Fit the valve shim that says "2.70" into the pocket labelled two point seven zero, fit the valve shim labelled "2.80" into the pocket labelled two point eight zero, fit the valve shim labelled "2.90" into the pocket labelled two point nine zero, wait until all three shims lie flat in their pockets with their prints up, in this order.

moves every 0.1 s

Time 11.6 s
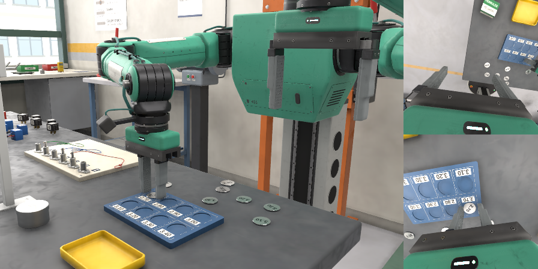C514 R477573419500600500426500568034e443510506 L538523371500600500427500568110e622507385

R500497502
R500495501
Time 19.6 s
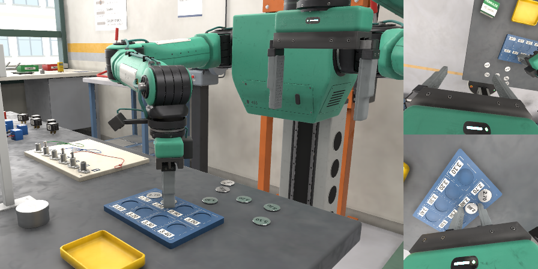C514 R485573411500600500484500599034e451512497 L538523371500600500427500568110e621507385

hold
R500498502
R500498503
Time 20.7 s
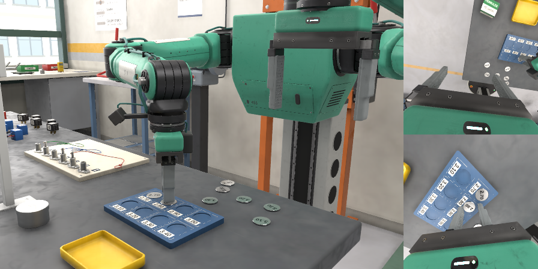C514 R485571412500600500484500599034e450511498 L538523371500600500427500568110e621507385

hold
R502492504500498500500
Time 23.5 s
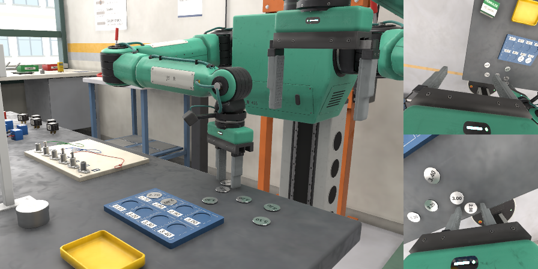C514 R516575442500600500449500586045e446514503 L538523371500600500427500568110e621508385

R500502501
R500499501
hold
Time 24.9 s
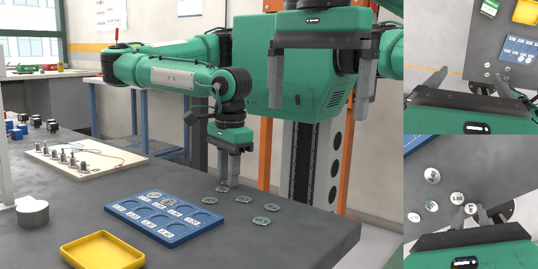C514 R516575441500600500449500586029e446514503 L538523371500600500427500568110e621508385

R491483487500506500500
R484483473499509500500
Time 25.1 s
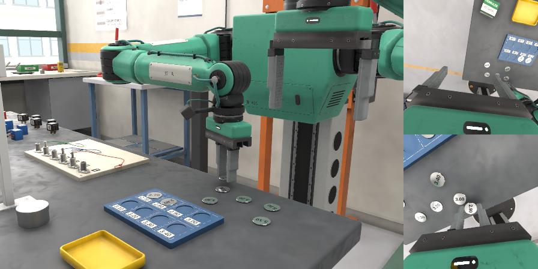C514 R515572440500600500451500587029e446512502 L538523371500600500427500568110e621508385

R479487464499510500500
R476491461500510500500
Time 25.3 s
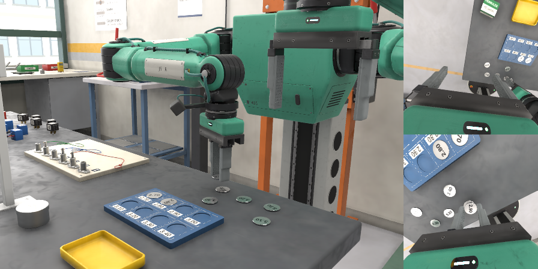C514 R511569433500600500457500590029e448511500 L538523371500600500427500568110e621508385

R475495460500510500500e514495485
R475497460499510501500
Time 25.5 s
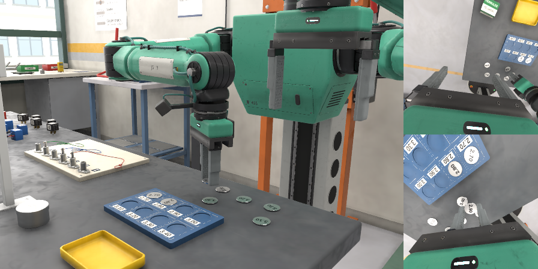C514 R504567421501600501466499594029e450510497 L538523371500600500427500568110e621507385

R477499462499510501500
R479502466499510500500
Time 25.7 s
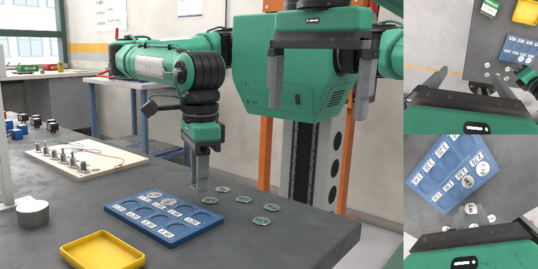C514 R499567412500600501474499596029e454510494 L538523371500600500427500568110e621507385

R484505474499509501500
R489507484499507501500
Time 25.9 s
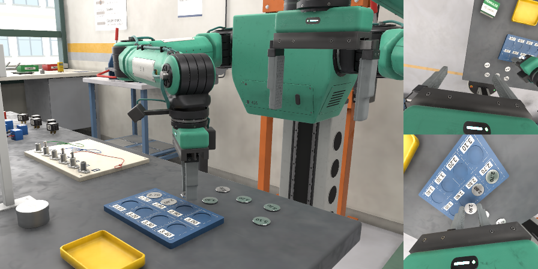C514 R495568406500600501481499598029e457510491 L538523371500600500427500568110e621507385

R495507493
R499505499499501500500
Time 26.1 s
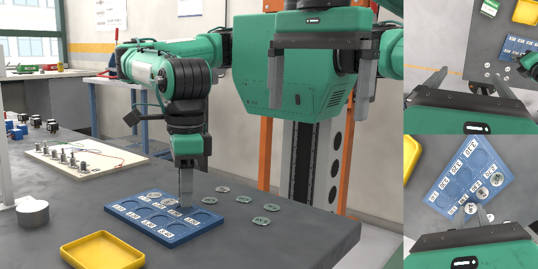C514 R494569404500600501484499599029e459511490 L538523371500600500427500568110e621507385

R500503501
R500502501
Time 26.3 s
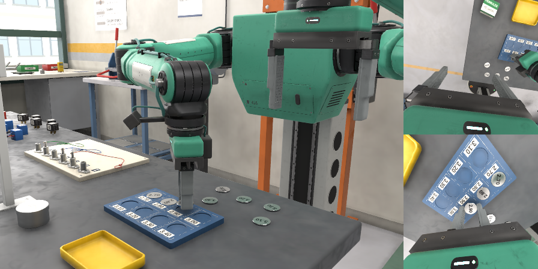C514 R494571404500600500484500599029e459512490 L538523371500600500427500568110e621507385

hold
hold
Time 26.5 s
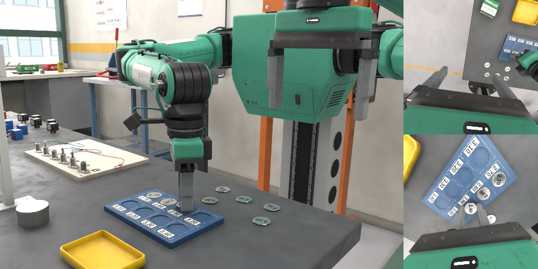C514 R494571403500600500484500599029e459512490 L538523371500600500427500568110e621507385

hold
R499500502
R499502501
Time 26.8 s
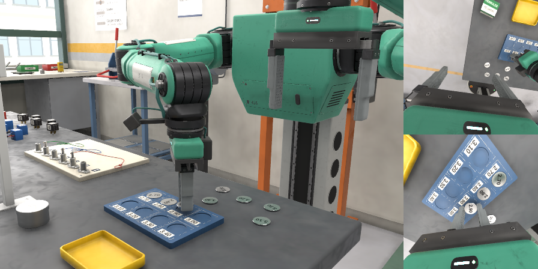C514 R494571403500600500484500599029e459512490 L538523371500600500427500568110e621507385

R500503500
R500502500
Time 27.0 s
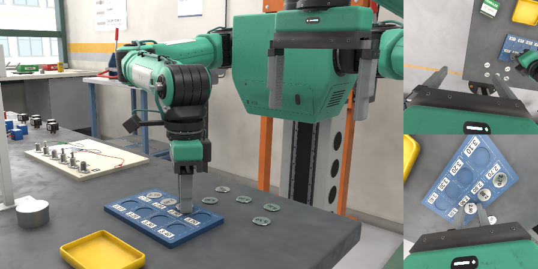C514 R494572403500600500484500599029e459513490 L538523371500600500427500568110e621507385

R500502501
R500501502
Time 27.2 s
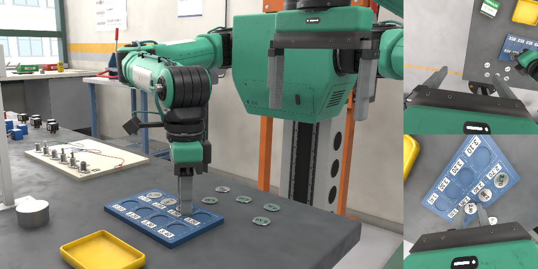C514 R494573403500600500484500599029e459513490 L538523371500600500427500568110e621507385

R500501502
R500502502
R500499502
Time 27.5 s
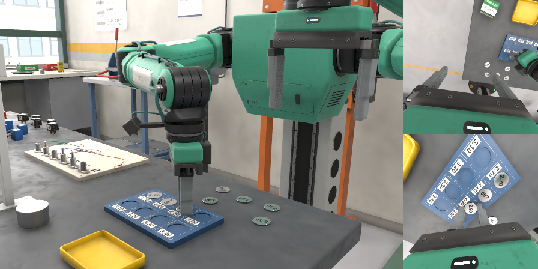C514 R494573403500600500484500599029e459513490 L538522371500600500427500568110e621507385

hold
hold
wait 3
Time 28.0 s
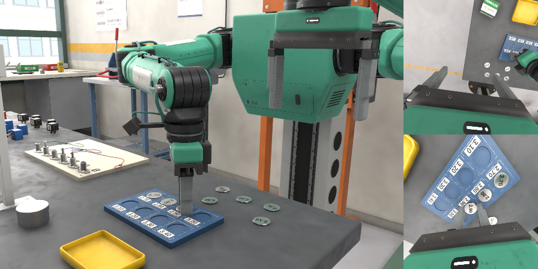C514 R494573403500600500484500599029e459513490 L538523371500600500427500568110e621507385

R500499501500500500510
R500499501500500500505
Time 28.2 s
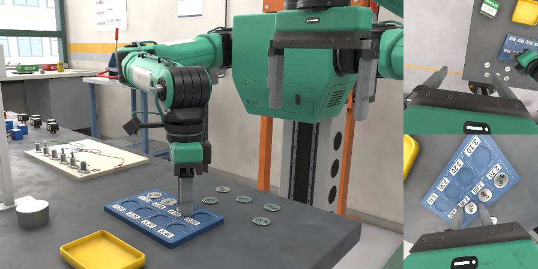C514 R494573403500600500484500599038e459513490 L538523371500600500427500568110e621507385

hold
R500499502
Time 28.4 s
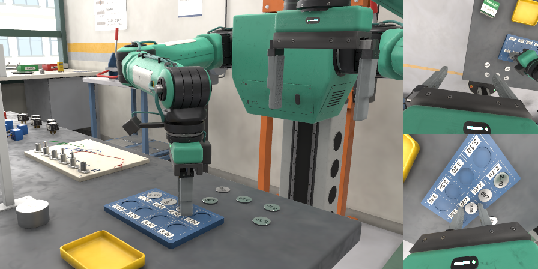C514 R494573403500600500484500599034e459513490 L538523371500600500427500568110e621507385

hold
R500498503
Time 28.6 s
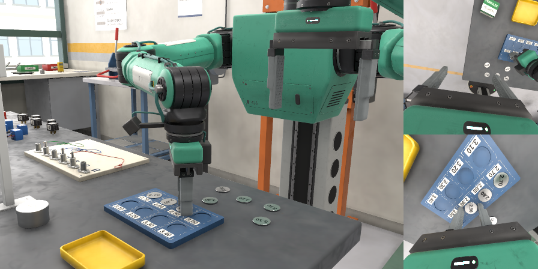C514 R494573403500600500484500599034e459513490 L538523371500600500427500568110e621507385

R500498504
R500498504
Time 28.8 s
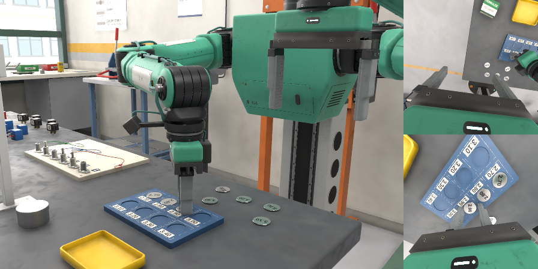C514 R494573404500600500484500599034e459513491 L538523371500600500427500568110e621507385

R499498504
hold
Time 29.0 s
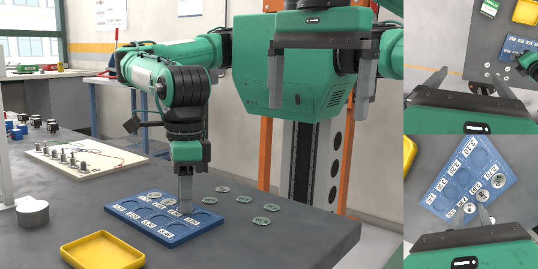C514 R493573404500600500484500599034e458513491 L538523371500600500427500568110e621507385

R500497502
R501494502
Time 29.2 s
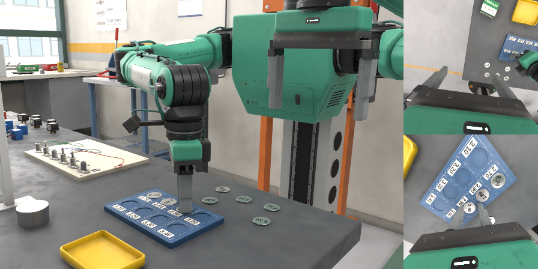C514 R493572404500600500484500599034e458513491 L538523371500600500427500568110e621507385

R501493502
hold
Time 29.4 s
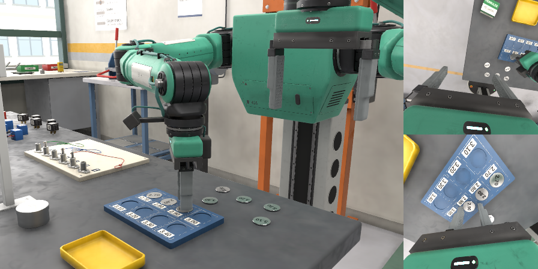C514 R493571405500600500484500599034e458512491 L538523371500600500427500568110e621507385

hold
R500492501
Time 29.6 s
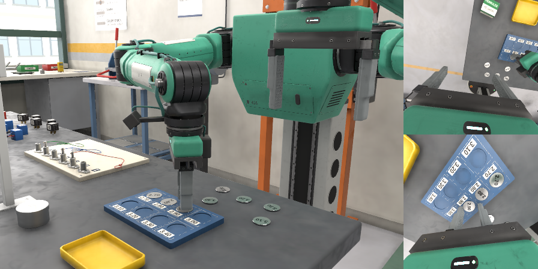C514 R493571405500600500484500599034e458512491 L538523371500600500427500568110e621507385

R499484501500500500540
R499472501500500500540
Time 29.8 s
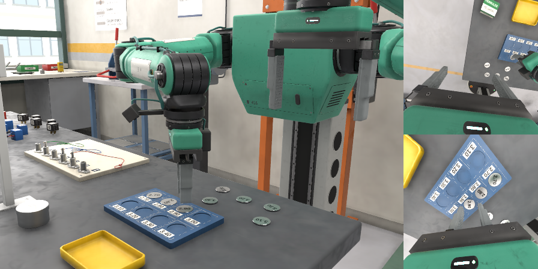C514 R493566404500600500484500599034e458511491 L538523371500600500427500568110e621507385

R497464501500500500540
R496464501500500500540
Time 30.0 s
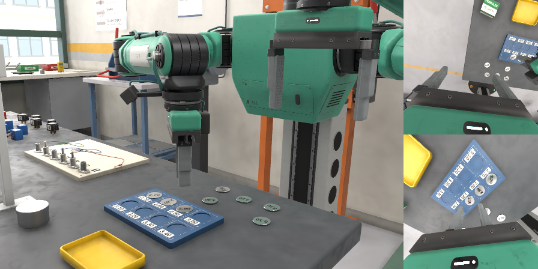C514 R493558404500600500484500599041e457507491 L538523371500600500427500568110e621507385

R495470501500500500540e501483498
R496478501500500500540
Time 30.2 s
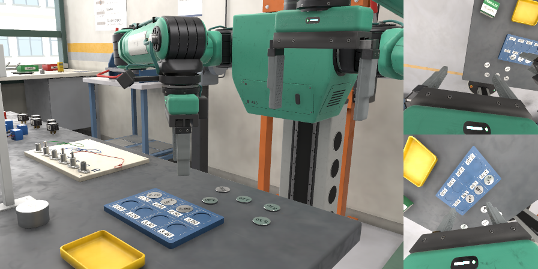C514 R491552404500600500484500599084e457503491 L538522371500600500427500568110e621507385

R497485501500500500537
R498493501
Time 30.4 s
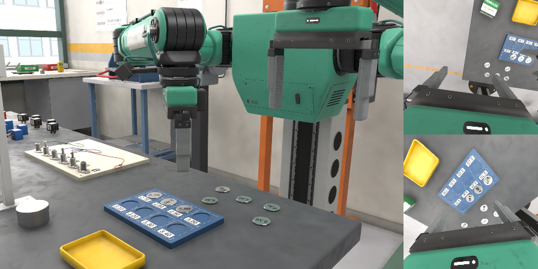C514 R491550404500600500484500599110e457501491 L538523371500600500427500568110e621507385

hold
hold
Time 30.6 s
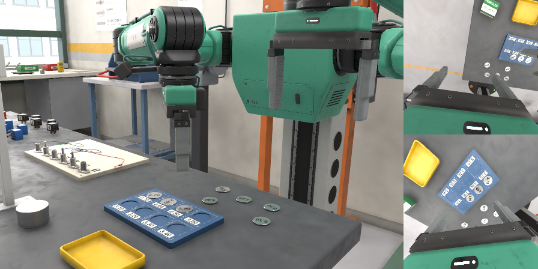C514 R491549404500600500484500599110e457501491 L538523371500600500427500568110e621507385

hold
hold
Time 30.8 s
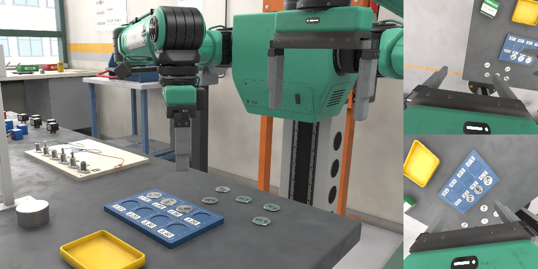C514 R491549404500600500484500599110e457501491 L538523371500600500427500568110e621507385

hold
hold
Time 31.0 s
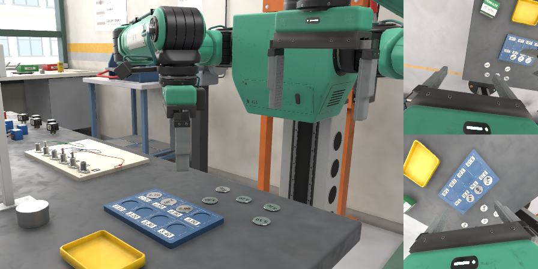C514 R491549404500600500484500599110e457501491 L538523371500600500427500568110e621507385

hold
hold
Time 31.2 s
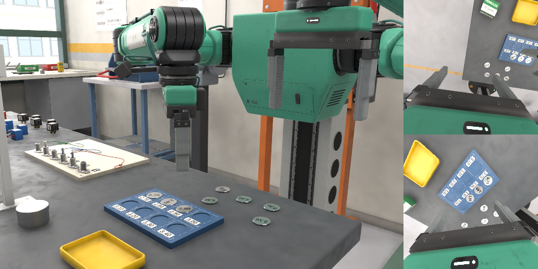C514 R491549404500600500484500599110e457501491 L538523371500600500427500568110e621507385

hold
hold
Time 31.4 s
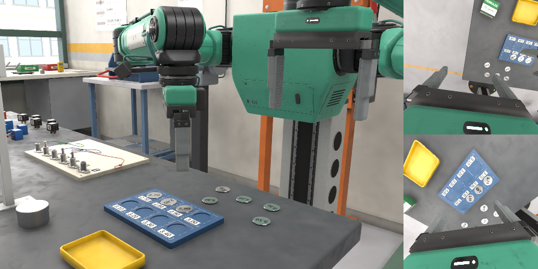C514 R491550404500600500484500599110e457501491 L538523371500600500427500568110e621507385

hold
hold
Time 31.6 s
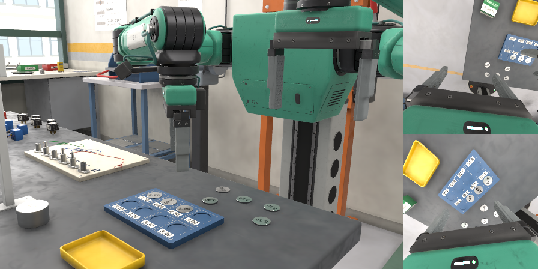C514 R491550404500600500484500599110e457501491 L538523371500600500427500568110e621507385

hold
hold
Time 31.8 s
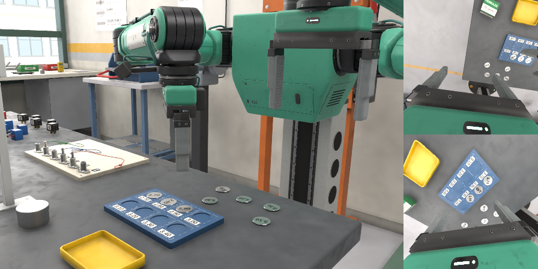C514 R491550404500600500484500599110e457501491 L538523371500600500427500568110e621507385

done
